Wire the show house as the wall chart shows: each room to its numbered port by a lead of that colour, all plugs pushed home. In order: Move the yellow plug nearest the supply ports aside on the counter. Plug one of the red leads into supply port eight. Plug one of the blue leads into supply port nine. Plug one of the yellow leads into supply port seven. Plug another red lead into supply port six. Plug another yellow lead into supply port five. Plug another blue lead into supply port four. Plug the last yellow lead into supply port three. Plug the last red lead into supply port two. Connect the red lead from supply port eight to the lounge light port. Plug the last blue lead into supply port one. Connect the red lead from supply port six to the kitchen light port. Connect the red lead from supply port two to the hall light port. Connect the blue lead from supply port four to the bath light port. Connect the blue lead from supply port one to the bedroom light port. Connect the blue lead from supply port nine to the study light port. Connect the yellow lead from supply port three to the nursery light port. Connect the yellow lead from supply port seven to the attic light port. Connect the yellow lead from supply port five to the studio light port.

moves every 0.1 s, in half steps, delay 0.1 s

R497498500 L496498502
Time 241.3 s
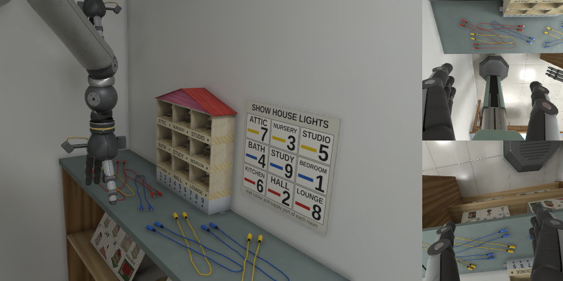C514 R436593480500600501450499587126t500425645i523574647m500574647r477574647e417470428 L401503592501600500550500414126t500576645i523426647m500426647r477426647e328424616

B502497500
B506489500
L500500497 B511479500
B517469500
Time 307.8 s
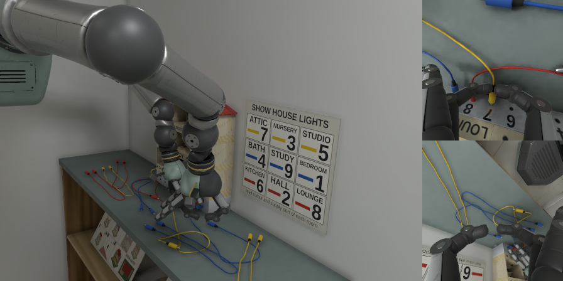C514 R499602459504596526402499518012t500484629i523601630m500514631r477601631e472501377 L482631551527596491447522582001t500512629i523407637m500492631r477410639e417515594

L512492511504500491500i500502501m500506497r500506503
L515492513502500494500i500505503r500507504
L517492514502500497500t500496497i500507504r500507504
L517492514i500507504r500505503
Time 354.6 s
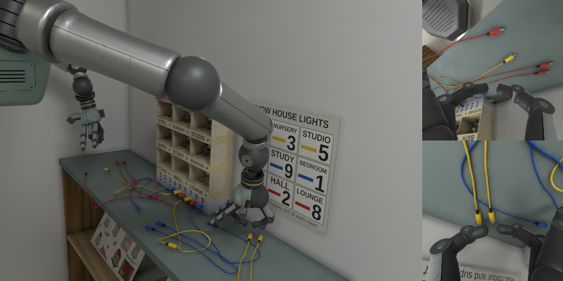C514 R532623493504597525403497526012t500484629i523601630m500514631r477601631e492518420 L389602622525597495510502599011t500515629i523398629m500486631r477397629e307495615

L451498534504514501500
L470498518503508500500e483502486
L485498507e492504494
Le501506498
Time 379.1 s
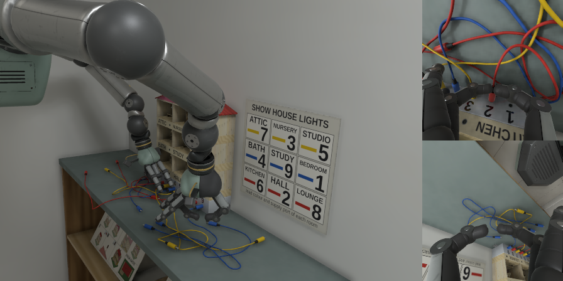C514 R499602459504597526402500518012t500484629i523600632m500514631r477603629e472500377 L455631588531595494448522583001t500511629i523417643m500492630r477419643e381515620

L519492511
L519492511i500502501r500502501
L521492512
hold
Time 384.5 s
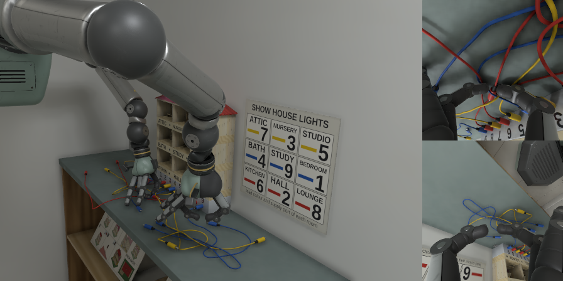C514 R499602459504597526402500518012t500484629i523600632m500514631r477603629e472500377 L454634566522596485546503589011t500515629i523398629m500487630r477401632e394515613

L492500504r500499499
L492504504m500496502r500495496
L493506503t500501501r500494495
L493506503r500495495
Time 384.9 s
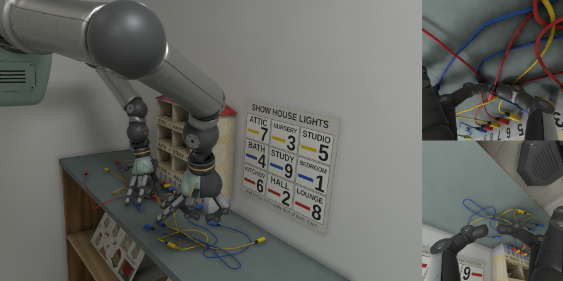C514 R499602458504597526402500518012t500484629i523600632m500514631r477603629e472500377 L454634566522596485545503589011t500515629i523398629m500486631r477400632e394515613

Lt500498501m500501501r500496496
Lt500495500m500505500r500498498
Lm500505500
Lt500496500m500505500
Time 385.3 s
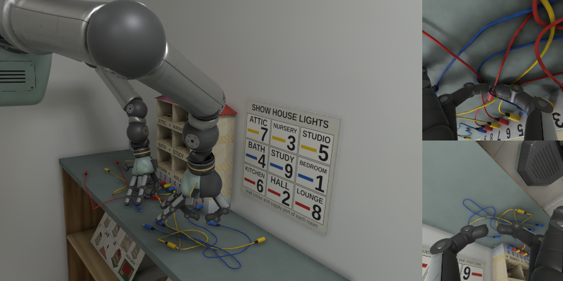C514 R499602458504597526402500518012t500484629i523600632m500514631r477603629e472500377 L454634566522596485546503589006t500513629i523398629m500488631r477400631e394515613

Lt500501500m500502500
Lt500499499i500501501m500503499r500499499
Lt500497498i500505504m500505497r500502502
Li500506505r500505504
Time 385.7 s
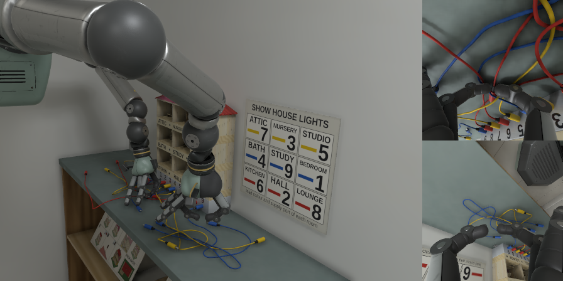C514 R499602458504597526402500518012t500484629i523600632m500514631r477603629e472500377 L453634566522596485546503589004t500512629i523399631m500490630r477400632e394515613

Li500506505m500505498r500506505
Li500506505r500506505
Li500506505r500506504
Li500506505
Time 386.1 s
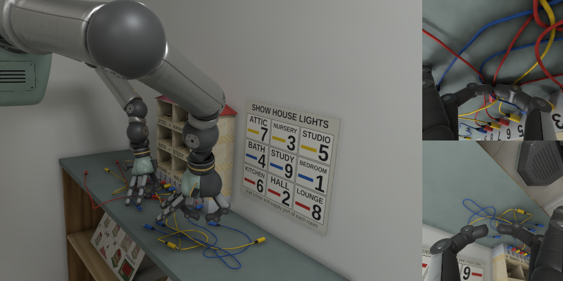C514 R499602459504597526402500518012t500484629i523600632m500514631r477603629e472500377 L453634566522596485546504589002t500512629i523402633m500492629r477404635e394515614

L496502502i500506505r500505503
L495494504r500507505
L494486505
L487484508i500504503r500507504
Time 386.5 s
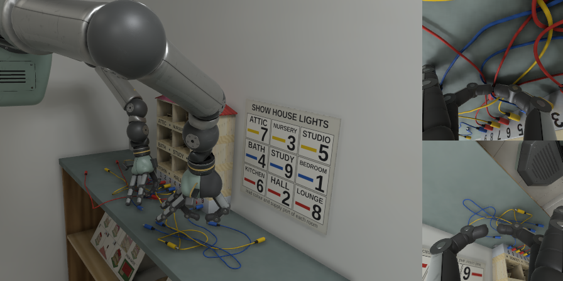C514 R499602459504597526402500518012t500484629i523600632m500514631r477603629e472500377 L453633566522596485546504589001t500511629i523407637m500492629r477409639e393514614

L478484514t500497499m500504499r500505503
L468490521t500498499i500500499m500501500
L463494525m500501500
L465494522t500498499m500502499
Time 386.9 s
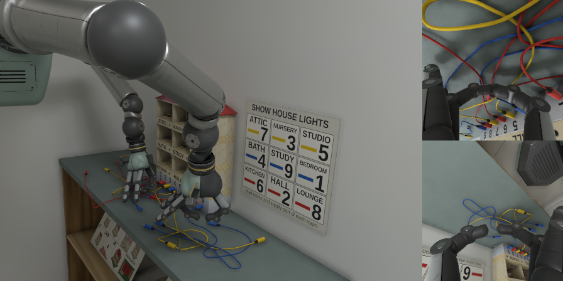C514 R499602459504597526402500518012t500484629i523600632m500514631r477603629e472500377 L447630570522596485546503589000t500510628i523410640m500494629r477414641e387512618

L475492514m500503499r500502501
L487494508i500497498
L495496504t500498499r500502501
Lt500499500i500496497m500501500
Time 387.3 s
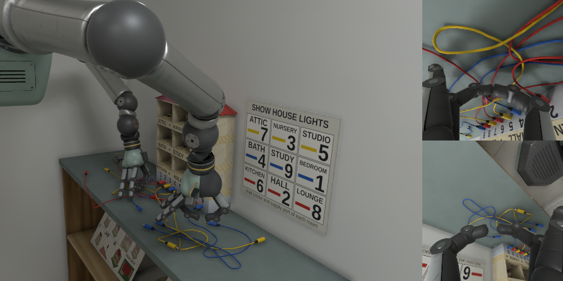C514 R499602459504597526402500518012t500484629i523600632m500514631r477603629e472500377 L444629573522596485546503589000t500509628i523411640m500495629r477416642e383511620

Li500495496r500498499
Li500495496r500496497
Li500494495r500495497
L497496500r500496497
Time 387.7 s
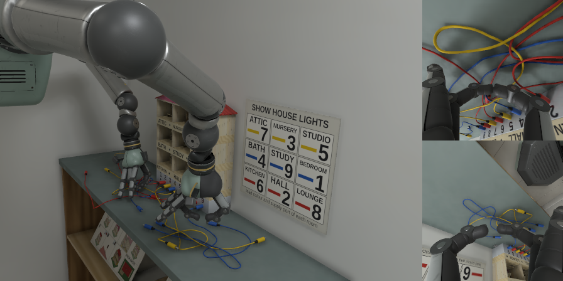C514 R499602459504597526402500518012t500484629i523600632m500514631r477603629e472500377 L444629573522596485546503589000t500509628i523411640m500494629r477413640e383511620

L497492500t500501500i500493495m500498500r500494496
L497486500t500504500i500487490m500494501r500490493
L497474500t500506500i500489491m500492501r500487491
L500468500i500493494
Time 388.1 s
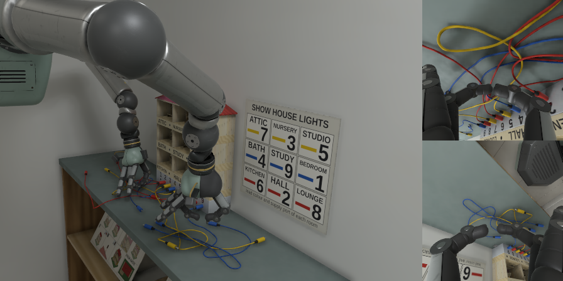C514 R499602459504597526402500518012t500484629i523600632m500514631r477603629e472500377 L444626573522596485546503589005t500512628i523402633m500490630r477403633e382509620

L500474500i500496496
L497482500e504486501
L497492500
Lt500501501i500498498
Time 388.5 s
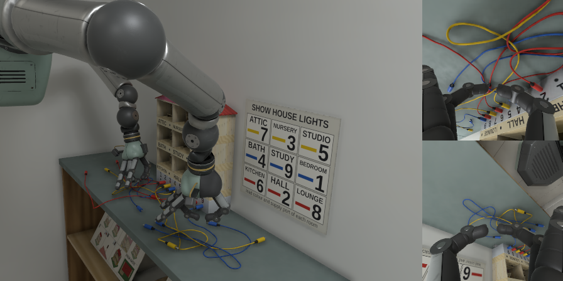C514 R499602459504597526402500518012t500484629i523600632m500514631r477603629e472500377 L444622573522596485545503589011t500515628i523402633m500486631r477398630e382506621

hold
hold
L506500495500510500500i500498498
L518500488500520500500
L533502482500534500500
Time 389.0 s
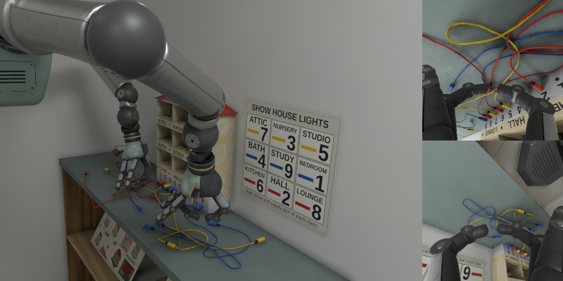C514 R499602459504597526402500518012t500484629i523600632m500514631r477603629e472500377 L445622572521596484550503586012t500516629i523404635m500486631r477398630e385506620

L543504477500542500500i500496497
L537504479499536502500
L523502485499524502500i500495496
L510500493500512500500i500496496
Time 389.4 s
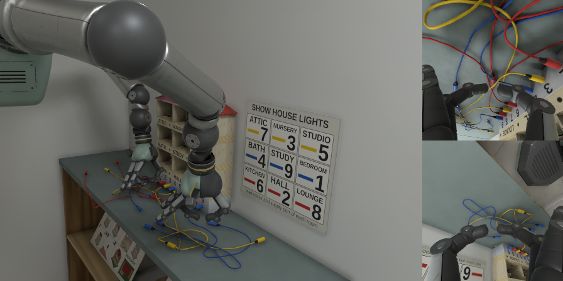C514 R500603459504597526402500518012t500484629i523600632m500514631r477603629e472500377 L453623567515597479571504570012t500516629i523402633m500486631r477398630e395506615

Li500496497
hold
hold
L494498501500496500500t500501500m500498500
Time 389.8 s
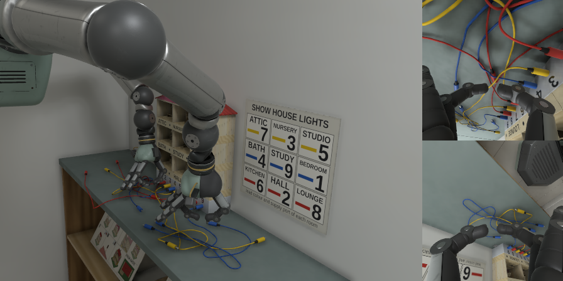C514 R499602459504597526402500518012t500484629i523600632m500514631r477603629e472500377 L454623567514597478573504568012t500516629i523399630m500486631r477398630e396506615

L493498503500490500500
L488500504500482497500m500499500
L481502506500474497500
L478508507500468500500e483508507
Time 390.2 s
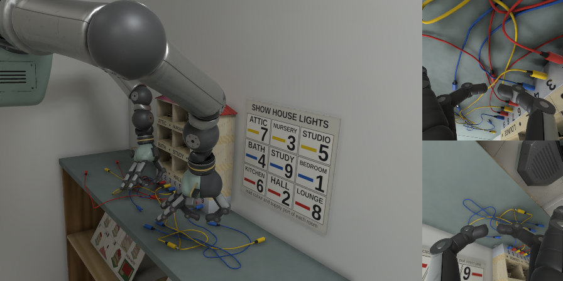C514 R500602459504597526402500518012t500484629i523600632m500514631r477603629e472500377 L453624567517596480566504575014t500517629i523398629m500484631r477398630e392507617

L478516507500466500500
L483528507500472500500
L487534505500480500500
L492532501501488498500
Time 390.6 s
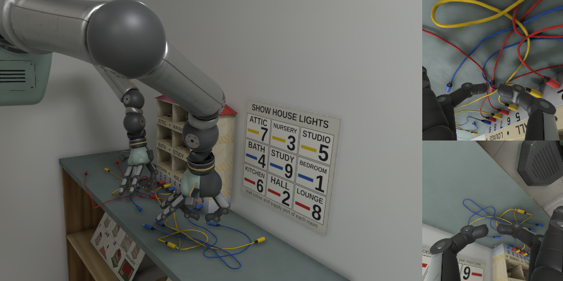C514 R499602459504597526402500518012t500484629i523600632m500514631r477603629e472500377 L449628569521596484547504588014t500517629i523397629m500484631r477398630e389512617

L494528501
L497518500
L498508499500500500500
L502502497
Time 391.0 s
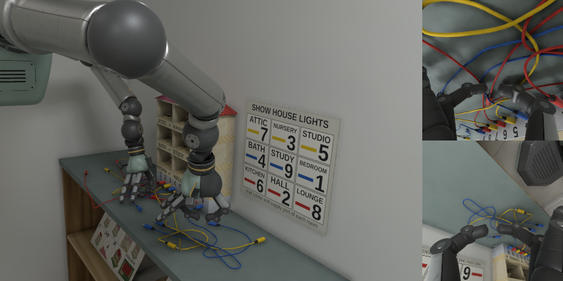C514 R499602459504597526402500518012t500484629i523600632m500514631r477603629e472500377 L448634569522596486544503590014t500517629i523397629m500485631r477398630e389515616

L506500495
L513500492
L515500489
L511502491
